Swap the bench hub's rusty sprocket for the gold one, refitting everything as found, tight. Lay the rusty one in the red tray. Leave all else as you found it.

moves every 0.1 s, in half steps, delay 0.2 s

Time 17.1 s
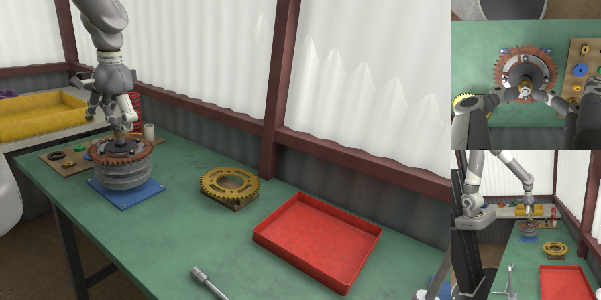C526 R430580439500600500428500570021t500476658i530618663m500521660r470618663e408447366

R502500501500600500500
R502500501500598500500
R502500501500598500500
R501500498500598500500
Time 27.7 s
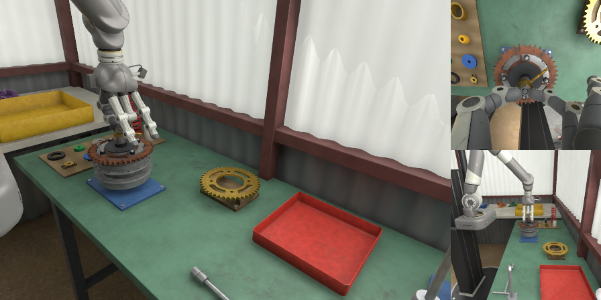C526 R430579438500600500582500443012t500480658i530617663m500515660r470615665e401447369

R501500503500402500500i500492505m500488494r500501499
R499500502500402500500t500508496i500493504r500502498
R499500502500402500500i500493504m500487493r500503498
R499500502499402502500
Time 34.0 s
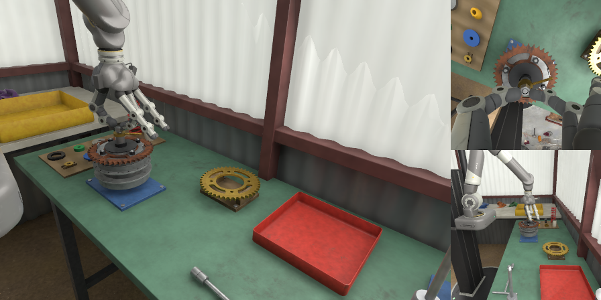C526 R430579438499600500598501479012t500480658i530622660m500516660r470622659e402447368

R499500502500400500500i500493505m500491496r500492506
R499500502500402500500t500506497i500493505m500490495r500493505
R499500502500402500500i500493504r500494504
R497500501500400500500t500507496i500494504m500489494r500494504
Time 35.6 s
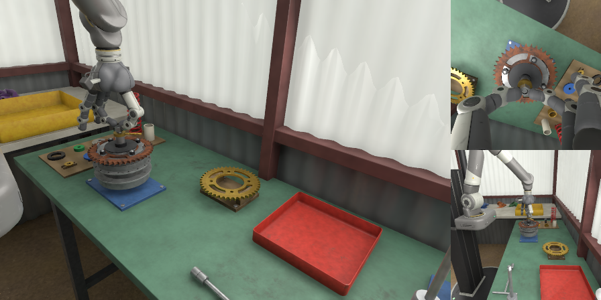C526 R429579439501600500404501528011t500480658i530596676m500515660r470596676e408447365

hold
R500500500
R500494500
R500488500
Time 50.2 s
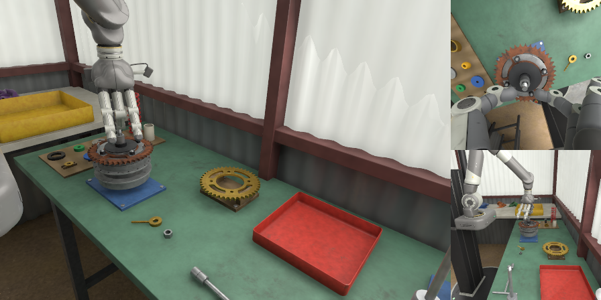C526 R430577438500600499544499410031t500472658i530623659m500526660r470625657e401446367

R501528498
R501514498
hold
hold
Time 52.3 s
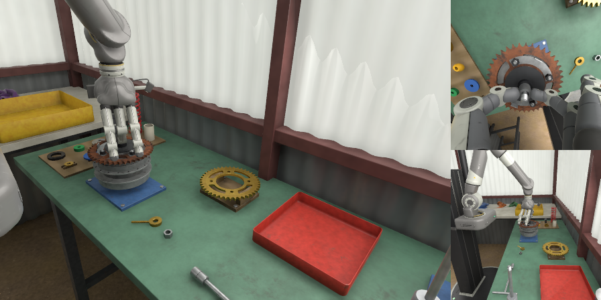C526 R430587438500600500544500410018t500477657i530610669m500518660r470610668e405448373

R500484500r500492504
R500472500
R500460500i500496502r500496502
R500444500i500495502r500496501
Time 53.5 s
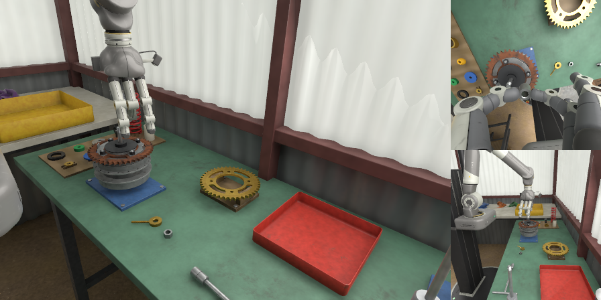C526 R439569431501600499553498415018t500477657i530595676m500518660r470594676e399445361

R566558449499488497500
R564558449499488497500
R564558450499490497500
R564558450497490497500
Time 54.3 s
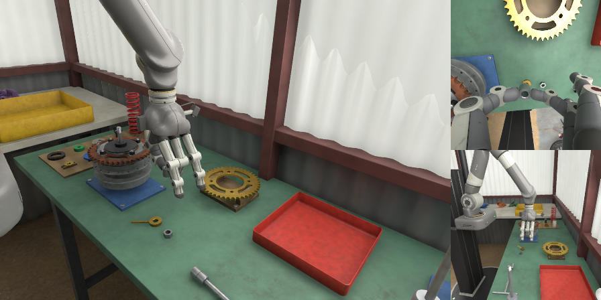C526 R470597407503600496568495426018t500477657i530594676m500518660r470594676e419451370

R529584477500490496500e565544527
R515576489500492496500e551540528
R503560497499496497500e536534528
R499540502
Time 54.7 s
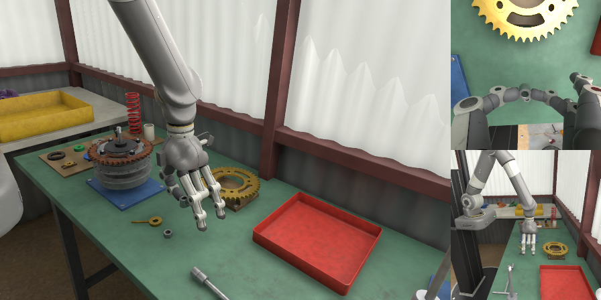C526 R480611400504600495573494432018t500477657i530594676m500518660r470594676e434460375

R497526501
hold
R500502500
hold
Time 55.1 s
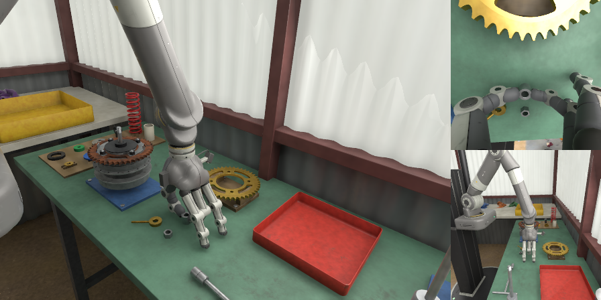C526 R481624399506600495575492434018t500477657i530594676m500518660r470594676e441466380

hold
Rt500504499m500493497
Rt500501500m500497499
Rt500499500m500501500
Rt500498500m500502500
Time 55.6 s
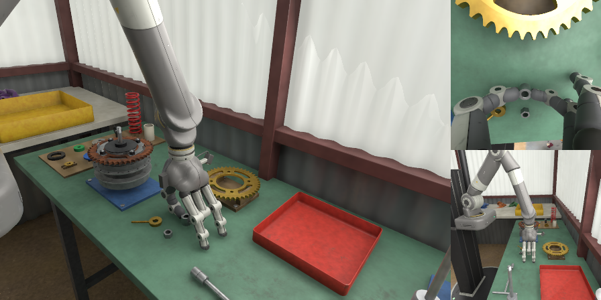C526 R481624399506600495575492434018t500476658i530594676m500518660r470594676e441466380

Rt500497500m500503500
Rt500496499m500504499
Rt500496500i500514493m500506500r500513493
Rt500498500i500520489r500517491
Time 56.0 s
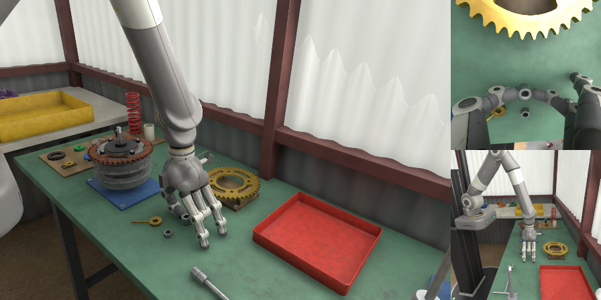C526 R481624399506600495575492434023t500474658i530594676m500521660r470594676e441466380

R500496500t500498500i500522486m500504500r500522488
R500476500i500516489m500503500r500514491
R499454502t500498501i500511491r500512491
R494430504502506501500i500507494r500505496
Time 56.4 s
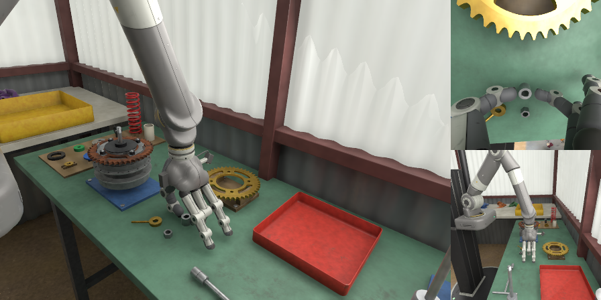C526 R481623399506600495575492434032t500471657i530615665m500527660r470615665e440466380

R487414510501512503500r500509492
R475408518501516503500r500505496
R464414529501516503500r500503497
R453424537501516503500i500501499
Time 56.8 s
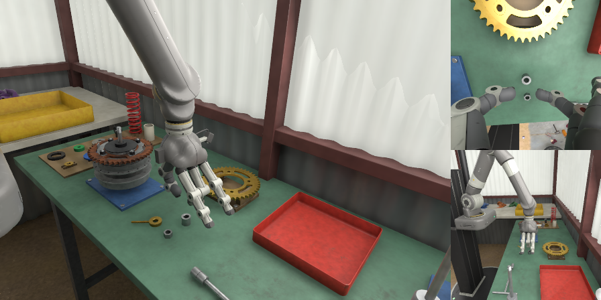C526 R479607401505600496571493429035t500469658i530623658m500528660r470623659e431457374

R442434546501516503500r500501499
R436444550501514503500r500504497
R433450553501514503500
R430450554501514503500r500502498
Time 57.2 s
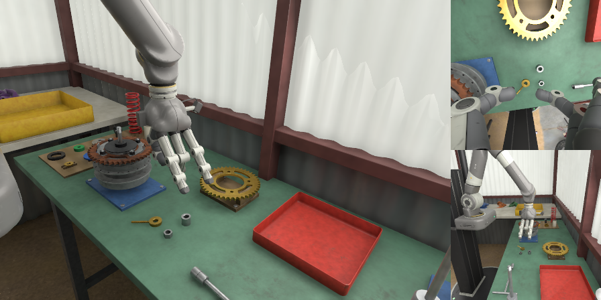C526 R468590409504600497561495421035t500469658i530624657m500528660r470622659e416450368

R430450554501514503500
R431452552503514503500
R433452553503514503500
R432450554501514503500
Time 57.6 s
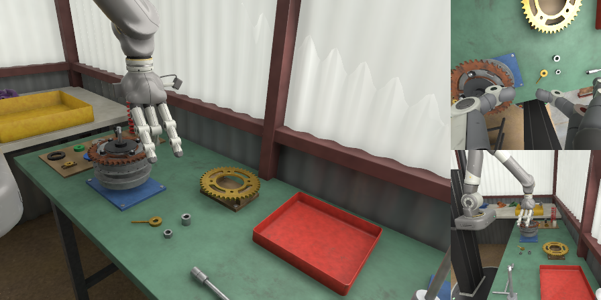C526 R452579421503600497552496415035t500469658i530624657m500528660r470625656e405446364

R430456554501514503500
R434486551503518503500
R442520546504520502500
R465556527504516502500
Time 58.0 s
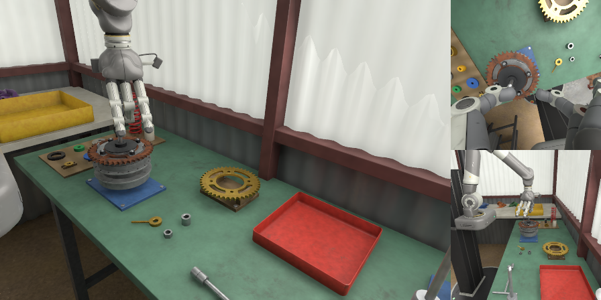C526 R437570433501600499542498409035t500469658i530625657m500528660r470625657e399445361

R487580510503508503500
R500574500501504503500
R503556499
R499540497
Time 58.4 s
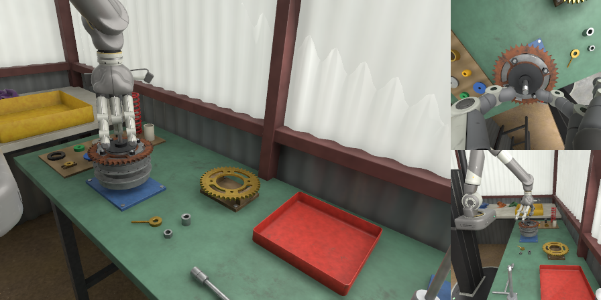C526 R430580438500600500533500405035t500469658i530625657m500528660r470625657e402447369

R501526498
R502512501
R500504500
hold
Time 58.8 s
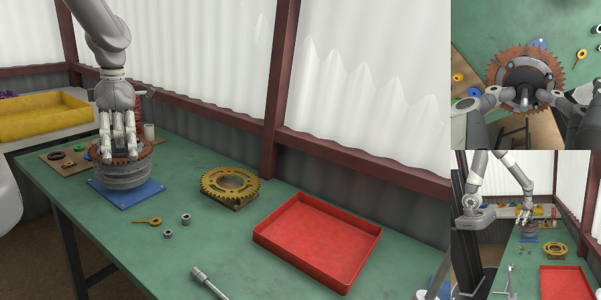C526 R430590438500600500532500405035t500469658i530625657m500528660r470625657e405449375

hold
Rt500505500m500496500
R500500500501498498500m500495500
Rt500505500m500495500
R501500498500500500500t500503500m500495500
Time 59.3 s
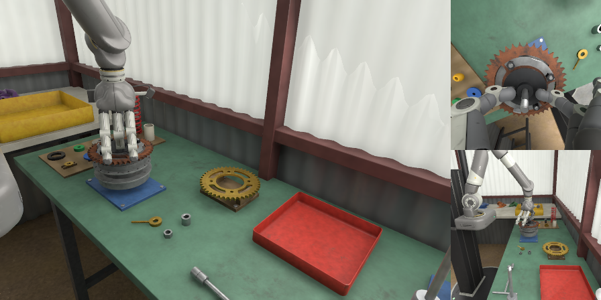C526 R430591438500600500532500405034t500470658i530625657m500527660r470625657e405449375

Rt500499500m500495500
Rm500499500
Rt500501498i500498502m500496498r500498502
Rt500503498i500497503r500494505
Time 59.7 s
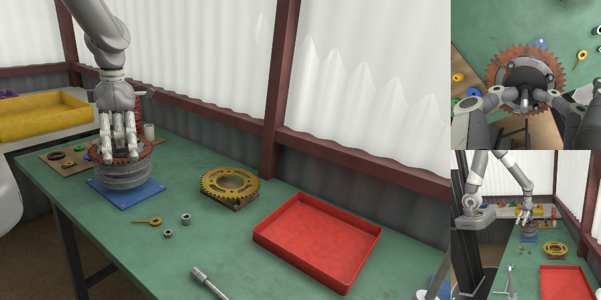C526 R430591438500600500532500405025t500474658i530625657m500522660r470625657e405449375

Rt500504498i500495504m500495498r500494505
Rt500504499i500494505r500495504
Ri500494505r500494504
Ri500495504r500494505
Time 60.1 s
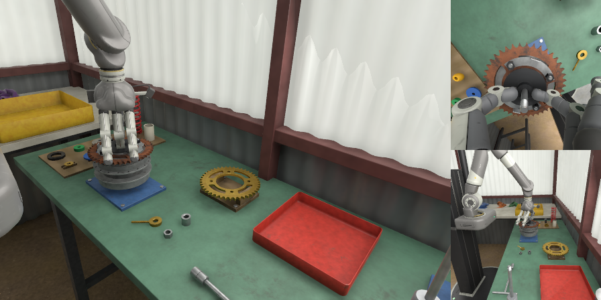C526 R430591438500600500532500405024t500473658i530622659m500521660r470620661e405449375

Rt500505498i500494505m500494498r500493505
Ri500492505m500493497r500493504
R500500500t500506498i500493505m500492497r500495503
R500492500i500494504m500491497r500495503
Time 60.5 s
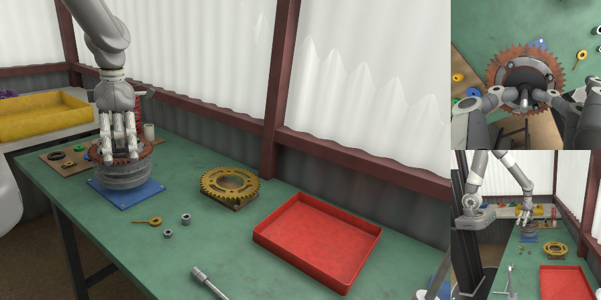C526 R430591438500600500532500405024t500474658i530615665m500521660r470614666e405449375

R500480500t500507497i500494503m500490496r500495503
R500462500i500495503m500489495r500494504
R500444500t500508496i500494503m500488494r500494503
R500428500t500509496i500495503m500487494r500494503
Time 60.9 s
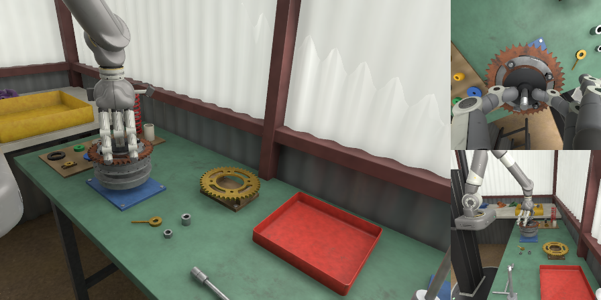C526 R430589438500600500532500405024t500474658i530607670m500521660r470607670e404449374

R502420496i500494503r500494503
R512422481498508499500i500495503m500486493r500495502
R526432463498516499500
R539476442497518501500i500497501r500497502
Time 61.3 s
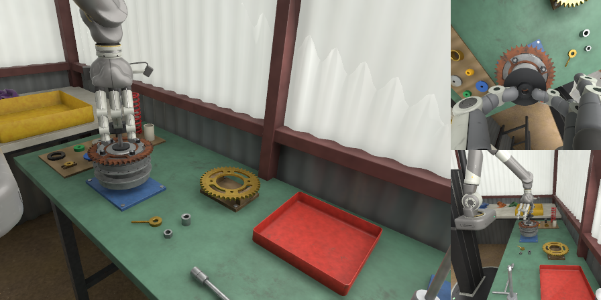C526 R430574437500600501532500405023t500474658i530600674m500521661r470600674e399445364

R550522425497516501500
R553546422497514501500
R552550422498514499500
R552550422498514499500
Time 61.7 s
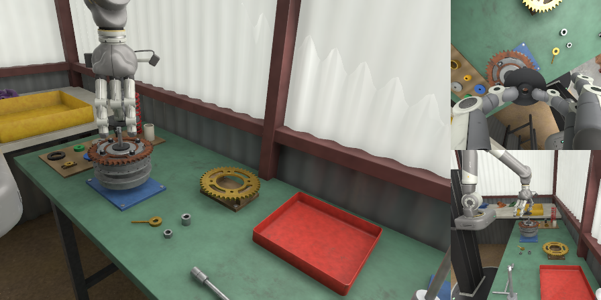C526 R438568425500600499521499402023t500474659i530596676m500521661r470596676e396444356

R552548422498514499500
R551548424498512499500i500499501r500499500
R549548423498512499500
R550550421496514498500
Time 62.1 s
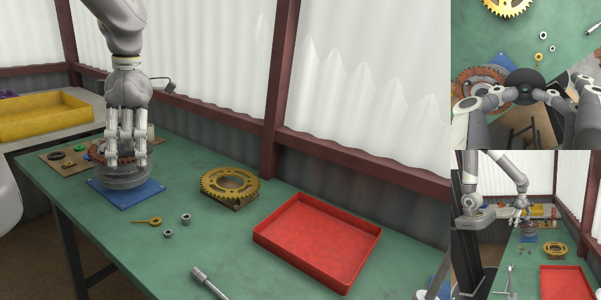C526 R449578410500600499511499401023t500474659i530595676m500521661r470595676e399444356

R552550422497514497500
R552548422498514499500
R551548424498514499500
R551552424498514499500e563520509
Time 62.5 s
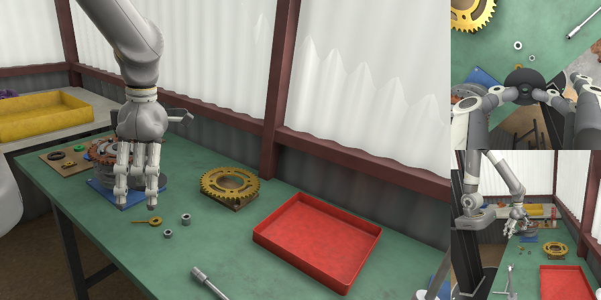C526 R460590393500600497501497400023t500474659i530595676m500521661r470594676e408446360

R547556428498512499500e571524507
R540568441498514499500e580532516
R529580456497514497500e585542520
R517578475497510497500e576544520
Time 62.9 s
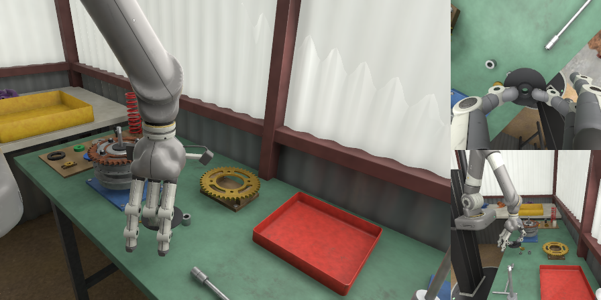C526 R472603374499600496490496401023t500474659i530595677m500521661r470594676e422450362

R506564492498506499500e559540520
R500544500e539528516
R499528502501502498500e522518509
R499512502
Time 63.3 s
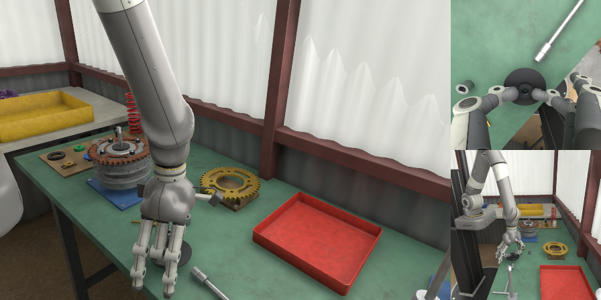C526 R477620367498600495481495402023t500474659i530595677m500521661r470594676e439460366

hold
hold
hold
Rt500507497m500489495
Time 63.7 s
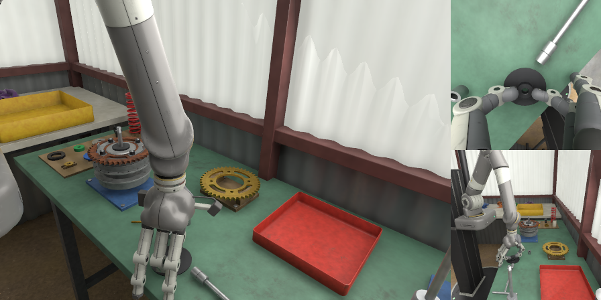C526 R477624367499600495480495402023t500474659i530595677m500521661r470594676e442462367

R500500500t500502499m500496499
Rt500499500m500501500
Rt500498500m500502500
Rt500496500m500504500
Rt500495500i500510495m500507500r500510495
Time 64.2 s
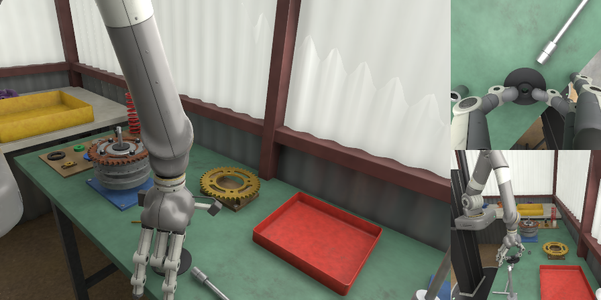C526 R477624367499600495481495402024t500474659i530595677m500521661r470594676e442462367

Rt500497500i500517491r500519489
Ri500519489m500503499r500520488
R500496500t500508499i500522484m500494499r500522485
R500474500500502500500i500515488m500494499
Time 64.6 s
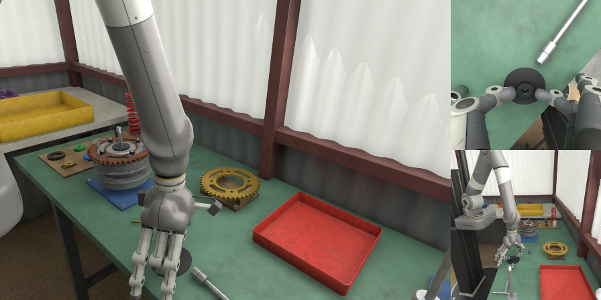C526 R477624367499600495481495402034t500470658i530607671m500527661r470607670e442462367

R499448502500506500500t500506500m500495500
R489426515500520500500t500503500m500496500
R480416533500532500500
R468426556502536501500t500498500m500499500
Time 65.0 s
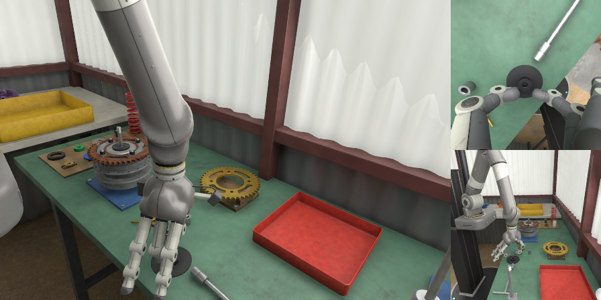C526 R477618367499600495478495402022t500477658i530623658m500522660r470624657e437458366

R457444573502536501500t500501498i500497502m500495498r500498501
R451458582500536500500t500500499i500500501m500498499r500499500
R449464587500534500500t500503498i500497503m500494497r500498502
R449464587503532499500t500501501i500502499m500502501r500502498
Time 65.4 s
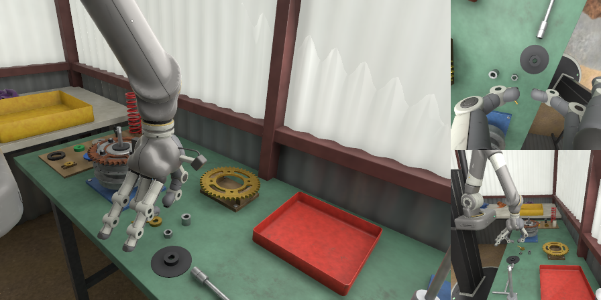C526 R469601381499600497451497413018t500477657i530623658m500518659r470623658e418450366

R449464587503532499500
R447464586502534501500
R451466582502532501500r500505496
R468476558502522501500r500505496
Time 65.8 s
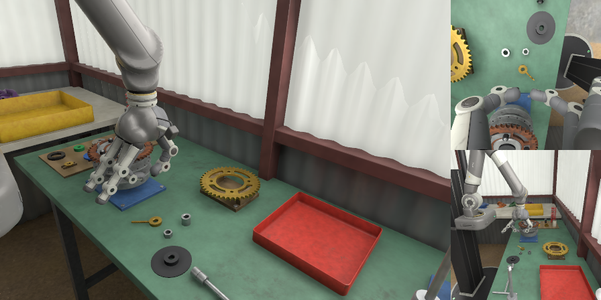C526 R457592401499600498430498428017t500478658i530625657m500518659r470621660e407447366

R482488529502512501500e484500507
R490494520502506501500e481502516
R490494520500506500500e477502519
R490492520500508500500e475502520
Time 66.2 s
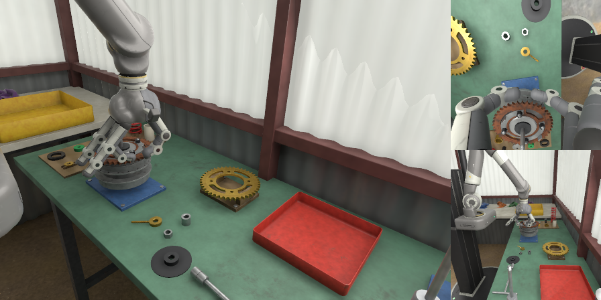C526 R450588411499600499420499440018t500478658i530625657m500519660r470624657e402446367

R489492517500508500500e473502519
R489492517500506500500e471502518
R491492518500506500500e473504519
R490492520501506498500e471504518
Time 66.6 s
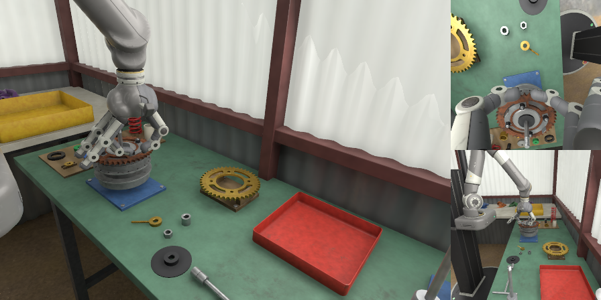C526 R448586416499600499417499444018t500478658i530625657m500519660r470625657e396447371

R485494526501510498500e463508528
R480496533500516500500e450514542
R478496538500518500500e442520546
R478494538501518498500e439524544
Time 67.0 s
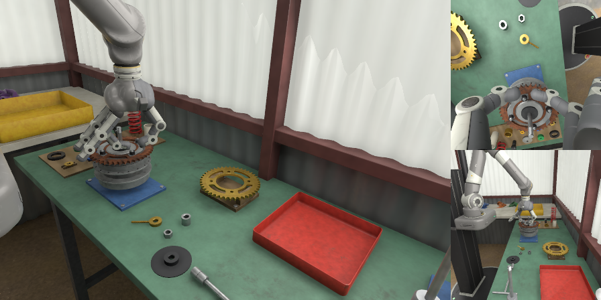C526 R445585421500600499413499451018t500478658i530625657m500519660r470625657e389448376

R481506531503516499500e440530551
R488532519502516501500e452540565
R496546509500512500500e467542564
R499538502500506500500e482530544
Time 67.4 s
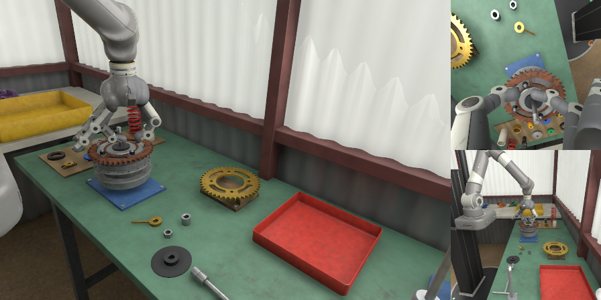C526 R440585429500600500407500463018t500478658i530625657m500519660r470625657e376454387

R499524497e493516523
Re499506508
hold
hold
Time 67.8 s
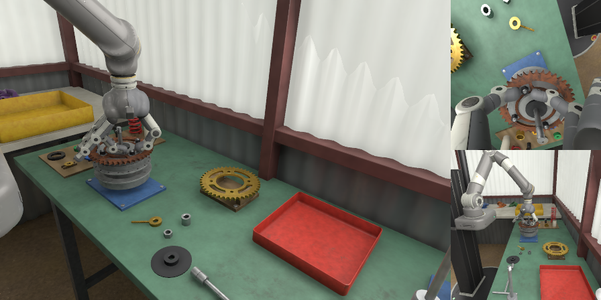C526 R440593429500600499406500467018t500478658i530625657m500519660r470625657e370461398

hold
Rt500505500m500496501
Re491506507
Rt500505500m500495500e485510511
R500500500t500504500m500494500e487510510
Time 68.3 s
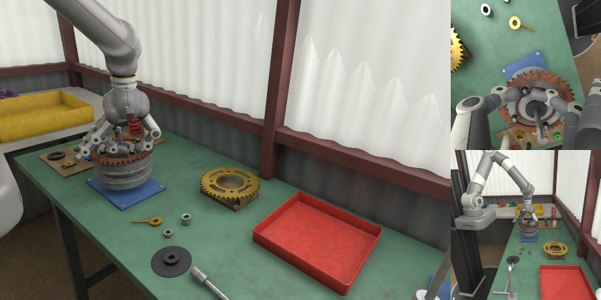C526 R440593429500600500406500467014t500480658i530625657m500518660r470625657e371461398

Rt500499500m500494500e491506505
Rm500495500
Rt500502498m500497498r500499501
Rt500504498i500498502m500496497r500497503
